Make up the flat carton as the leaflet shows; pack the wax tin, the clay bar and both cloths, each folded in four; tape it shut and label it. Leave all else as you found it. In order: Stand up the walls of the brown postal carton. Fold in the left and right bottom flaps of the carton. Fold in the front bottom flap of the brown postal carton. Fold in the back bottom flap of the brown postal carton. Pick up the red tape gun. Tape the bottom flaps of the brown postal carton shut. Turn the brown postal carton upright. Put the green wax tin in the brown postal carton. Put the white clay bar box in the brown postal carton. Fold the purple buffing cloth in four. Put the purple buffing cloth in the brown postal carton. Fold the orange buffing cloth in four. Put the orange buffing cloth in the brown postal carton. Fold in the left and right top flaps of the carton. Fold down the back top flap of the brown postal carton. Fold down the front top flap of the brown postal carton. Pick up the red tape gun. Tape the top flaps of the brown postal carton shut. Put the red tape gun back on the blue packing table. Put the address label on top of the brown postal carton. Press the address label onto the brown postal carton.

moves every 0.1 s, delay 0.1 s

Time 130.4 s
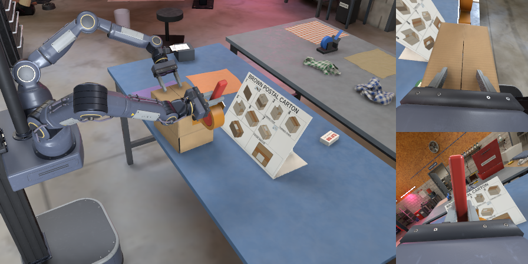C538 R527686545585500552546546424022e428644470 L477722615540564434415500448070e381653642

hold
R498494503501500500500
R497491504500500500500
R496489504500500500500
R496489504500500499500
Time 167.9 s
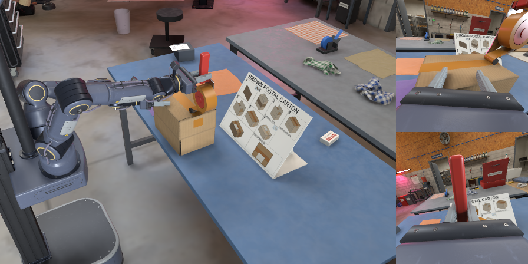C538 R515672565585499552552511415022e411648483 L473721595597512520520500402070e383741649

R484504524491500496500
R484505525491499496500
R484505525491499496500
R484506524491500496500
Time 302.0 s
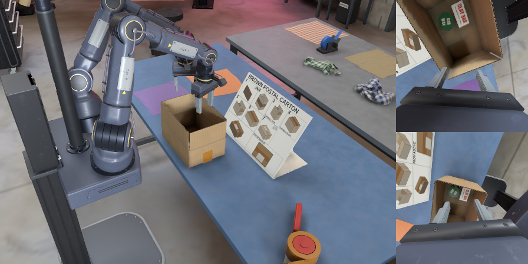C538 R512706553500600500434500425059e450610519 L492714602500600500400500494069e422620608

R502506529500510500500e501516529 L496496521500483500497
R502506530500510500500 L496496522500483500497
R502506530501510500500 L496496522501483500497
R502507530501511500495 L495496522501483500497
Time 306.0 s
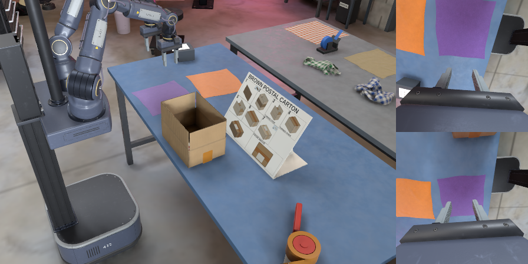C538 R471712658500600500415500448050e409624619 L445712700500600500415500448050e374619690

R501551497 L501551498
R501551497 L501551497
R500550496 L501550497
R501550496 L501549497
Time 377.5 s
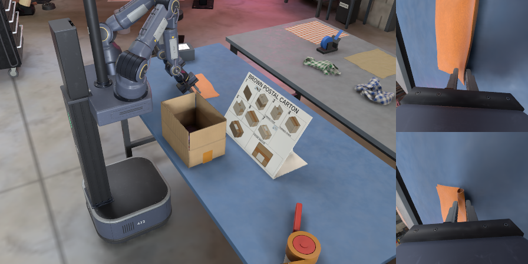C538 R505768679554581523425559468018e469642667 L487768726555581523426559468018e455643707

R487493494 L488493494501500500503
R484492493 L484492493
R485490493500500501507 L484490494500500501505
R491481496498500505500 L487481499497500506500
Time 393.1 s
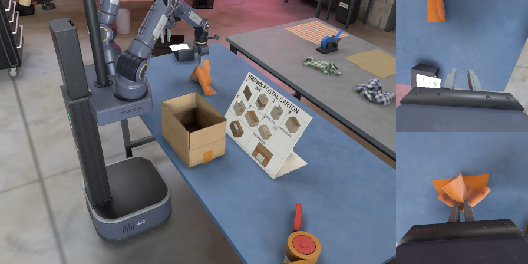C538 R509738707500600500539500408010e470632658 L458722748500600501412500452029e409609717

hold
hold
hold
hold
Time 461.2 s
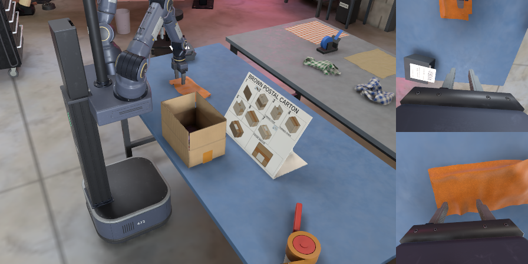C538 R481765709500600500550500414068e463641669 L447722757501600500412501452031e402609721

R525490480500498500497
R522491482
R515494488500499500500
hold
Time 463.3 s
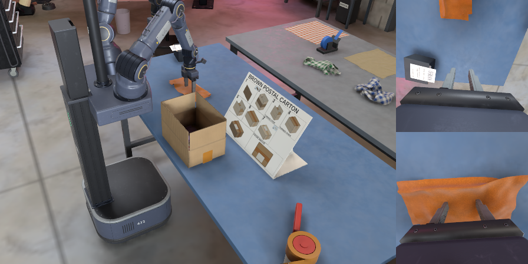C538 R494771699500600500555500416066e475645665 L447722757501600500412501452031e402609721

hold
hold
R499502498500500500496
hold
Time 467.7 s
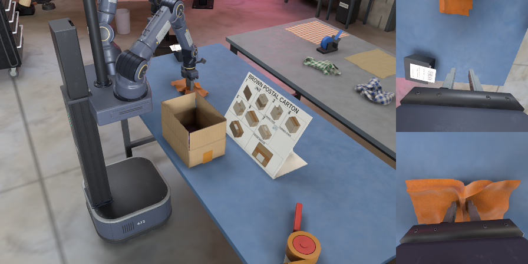C538 R494771699501600500555500416024e474645665 L447722757501600500412501452031e402609721

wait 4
R499503498500500501496
hold
hold
hold
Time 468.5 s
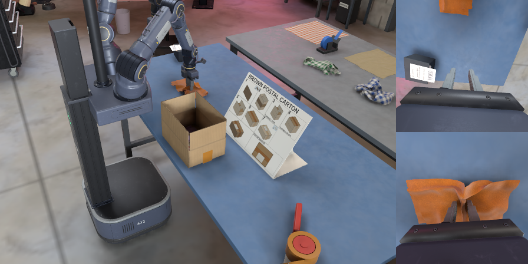C538 R494771699500600500555500417024e475645665 L447722757501600500412501452031e402609721

hold
hold
R499503498500500500496
hold
hold
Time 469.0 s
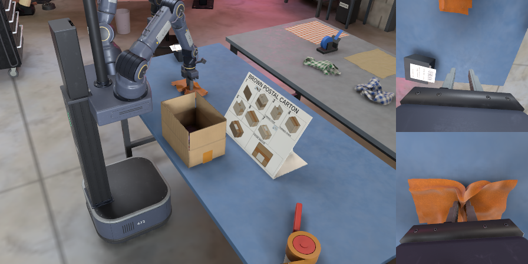C538 R494771699500600500555500417017e475645665 L447722757501600500412501452031e402609721

hold
R499503498500500500496
hold
hold
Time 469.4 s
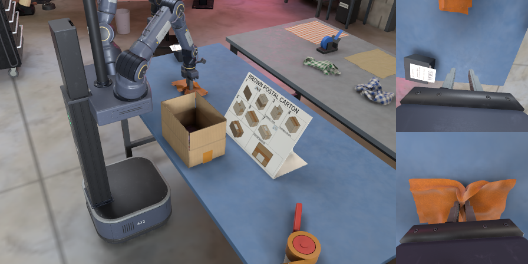C538 R494771699500600500555500417014e475645665 L447722757501600500412501452031e402609721

hold
R499503498500500500496
hold
R499503498500500500497
hold
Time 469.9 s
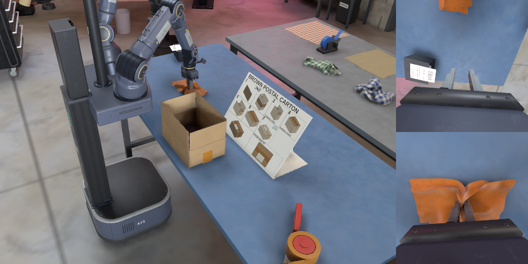C538 R494771699500600500555500417005e474645665 L447722757501600500412501452031e402609721

R499503499500500500497
hold
R499503498
hold
hold
R499503498500500500505
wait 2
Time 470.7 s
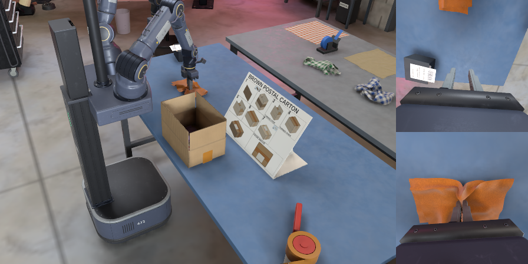C538 R494771699501600500555500417003e474645665 L447722757501600500412501452031e402609721

hold
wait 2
R499497498
R499492498
R500488499
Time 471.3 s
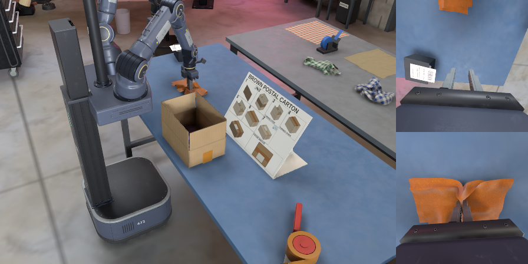C538 R494771699500600500555500417003e474644665 L447722757501600500412501452031e402609721

R500486500
R500485499
R500483499
R499483499
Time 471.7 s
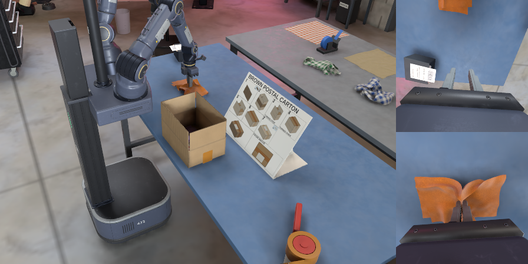C538 R494766699500600500555500417003e473640663 L447722757501600500412501452031e402609721

R499484499
R500484499
R500485499
R499489499
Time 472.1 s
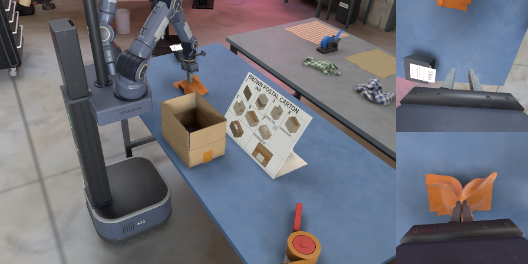C538 R494759699501600500555500417003e472636660 L447722757501600500412501452031e402609721

hold
R500499499
hold
hold
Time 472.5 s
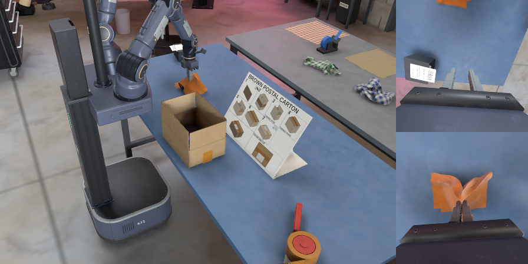C538 R494757699500600500555500417003e471634659 L447722757501600500412501452031e402609721

hold
hold
R500500498
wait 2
R500499499
hold
R500495499
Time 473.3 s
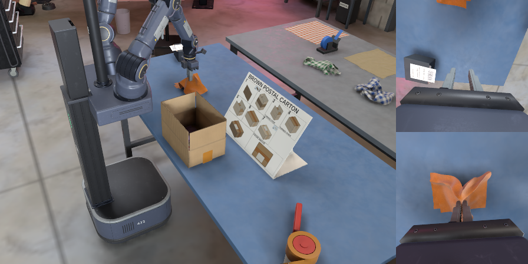C538 R494757699500600500555500417003e471634659 L447722757501600500412501452031e402609721

R500488499
R499482499
R499480499
R500480499
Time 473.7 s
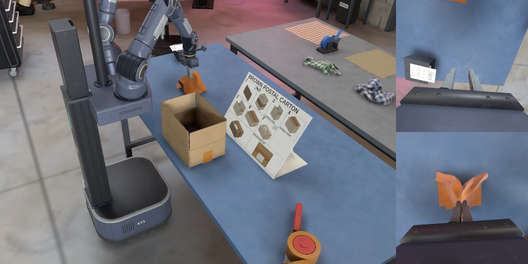C538 R494752699501600500555500417003e470632657 L447722757501600500412501452031e402609721

R500481499
R499481499
R499480499
R499480498
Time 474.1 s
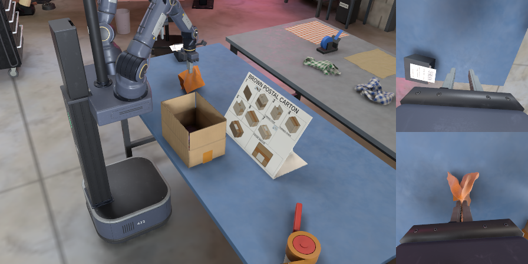C538 R494744699501600500555500417003e468627653 L447722757501600500412501452031e402609721

R500480499
R500481499
R500480499
R499485499
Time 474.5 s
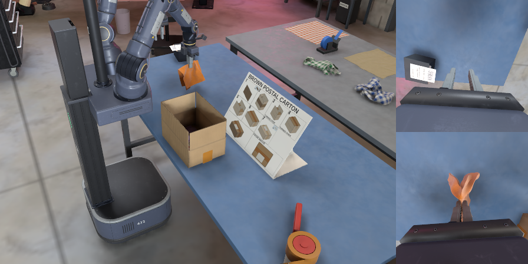C538 R494736699500600500555500417003e466623649 L447722757501600500412501452031e402609721

R499491499
hold
hold
hold
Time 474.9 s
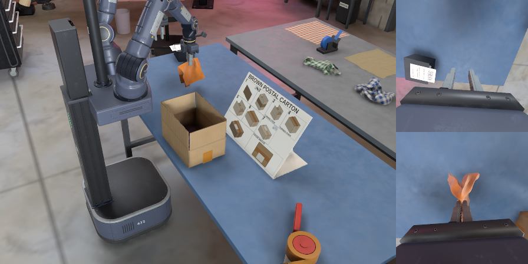C538 R494733699500600500555500417003e465622648 L447722757501600500412501452031e402609721

hold
hold
hold
hold
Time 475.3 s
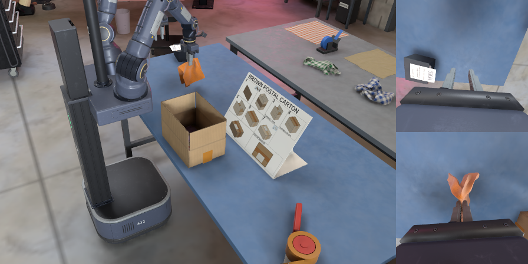C538 R494733699500600500555500417003e465622648 L447722757501600500412501452031e402609721

hold
R501487493
R502475486
R502469483
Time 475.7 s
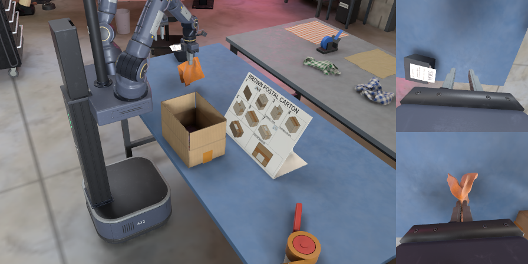C538 R494730697501600500555500417003e465621646 L447722757501600500412501452031e402609721

R502470482
R503470483
R503470483
R502471482
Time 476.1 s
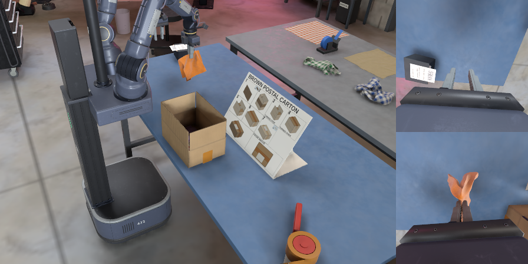C538 R495717690501600500555500417003e463614636 L447722757501600500412501452031e402609721

R502471481500500501500
R501471479
R501473477500501501500
R501476475
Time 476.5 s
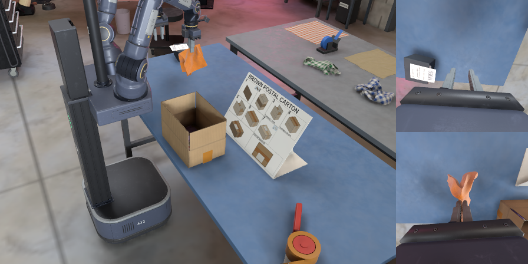C538 R496705683500600501555501417003e460609625 L447722757501600500412501452031e402609721

R500477472500500501500
R499479469499500502500
R499479467499501502500
R499481465500501502500
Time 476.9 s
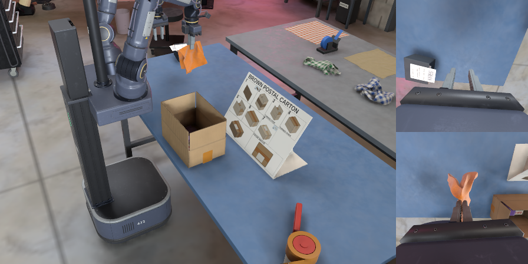C538 R496696671498600500555501416003e458606613 L447722757501600500412501452031e402609721

R499481465500500502500
R499483465499500503500
R499483465499501503500
R498485464
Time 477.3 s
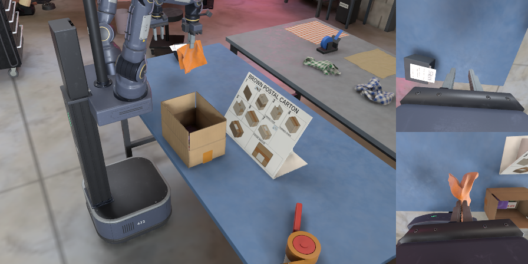C538 R496689657494600500554503416003e454605600 L447722756501600500412501452031e402609721

R497486463500500502500
R497488463500500503500
R498491464
R498493463499501502500
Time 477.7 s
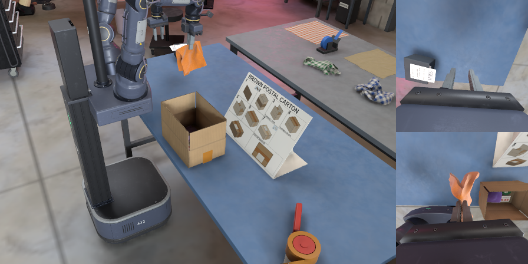C538 R495684642491600501553505416003e450606587 L447722756501600500412501452031e402609721

R497495463500501502500
R497496463500500503500
R497497464
R497497464499501502500
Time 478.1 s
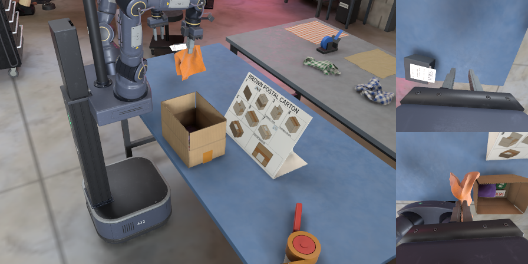C538 R495682627488599501553507415003e445608576 L447722756501600500412501452031e402609721

R497498464499501502500
R497498466500501503500
R497499468
R498500472500500502500
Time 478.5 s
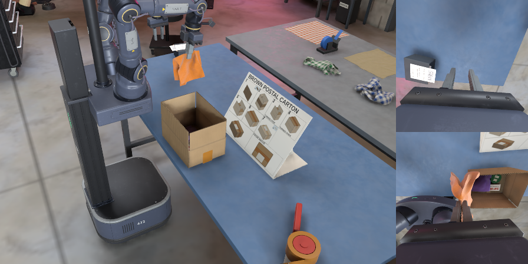C538 R494681613485599501551509415003e440610569 L447722756501600500412501452031e402609721

R497501474
R498501477500500501500
R498502478500500501500
R498502480500500502500
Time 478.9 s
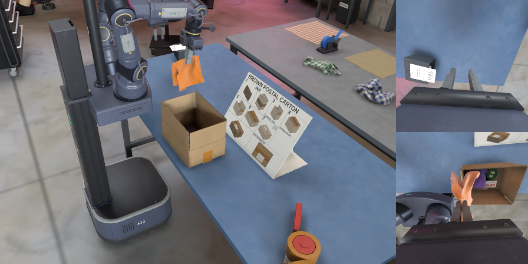C538 R493682602483598501551510415003e436612565 L447722756501600500412501452031e402609722

R498503481
R499503481500501501500
R499503481500501501500
R498503482e497503495
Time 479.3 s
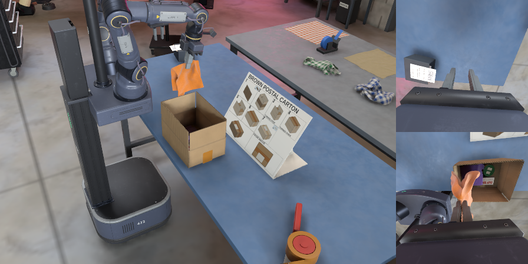C538 R493683594480598502550511414003e434613563 L447722756501600500412501452031e402609721

R498503483500500501500e497503495
R498502489
hold
hold
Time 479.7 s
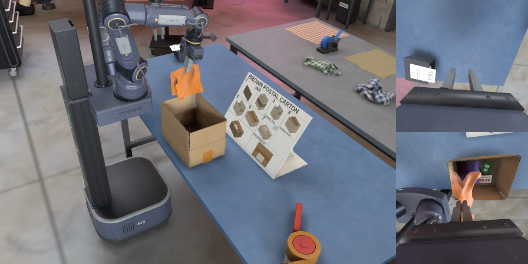C538 R493685589479598502550512414003e432614562 L447722756501600501412501452031e402609722

R499499500
hold
hold
hold
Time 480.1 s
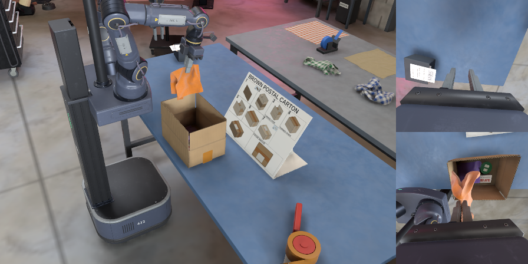C538 R493685589479598501550512414003e432614562 L447722756501600501412501452031e402609721

hold
hold
hold
hold
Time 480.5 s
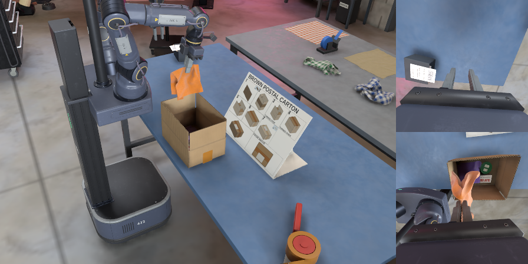C538 R493685589479598501550512414003e432614562 L447722756501600501412501452031e402609721

R498499500
hold
hold
hold
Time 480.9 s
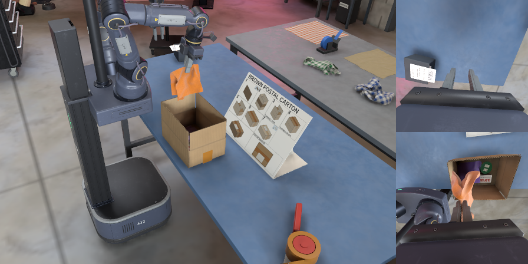C538 R493684589479598501550512414003e432614562 L447722756501600501412501452031e402609721

hold
hold
hold
hold
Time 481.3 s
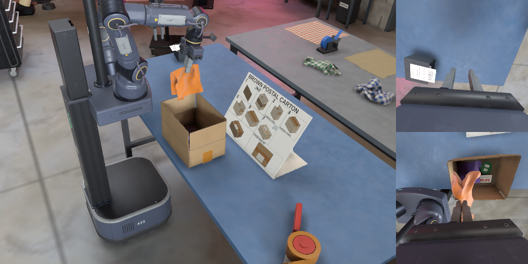C538 R493684589479598501550512414003e432614562 L447722756501600501412501452031e402609721

hold
hold
hold
hold
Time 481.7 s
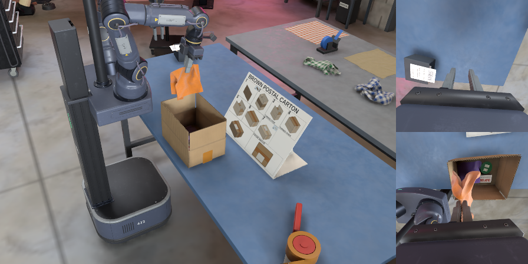C538 R493684589479598501550512414003e432614562 L447722756501600501412501452031e402609721

hold
hold
hold
hold
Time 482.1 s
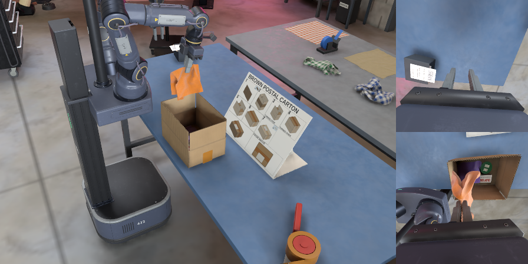C538 R493684589479598501550512414003e432614562 L447722756501600501412501452031e402609721

hold
R497510501502500501500
R496521502503500502500
R495526502503501502500
R495525501502501501500
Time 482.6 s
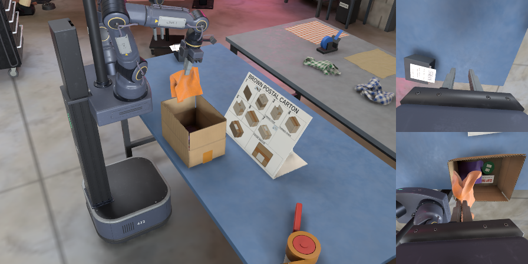C538 R492689589478597504550515415003e433613563 L447722756501600501412501452031e402609721

R495525502503501501500
R495524503503500501500
R496523504503500501500
R495522504503500501500
